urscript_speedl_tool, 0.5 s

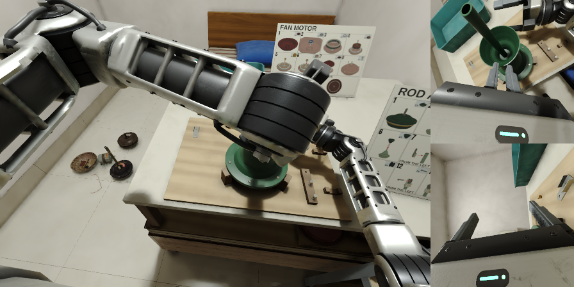R 204 361 442, -75 -6 66, 1 99 10, 110. L 100 258 259, 20 74 64, 58 44 -68, 16. Base. Head 8 49. Camera 513, 0 75 66, 100 0 0

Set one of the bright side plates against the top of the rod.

speedl(in_tool([0.000, 0.000, 0.000, 0.00, 0.00, 0.00]), a=5) # right
rq_move(0) # right
speedl(in_tool([-0.177, -0.064, 0.062, 0.28, -0.05, -0.20]), a=5) # left
rq_move(217) # left
set_base([0.000, 0.000, 0.000])
set_head([0.00, 0.00])
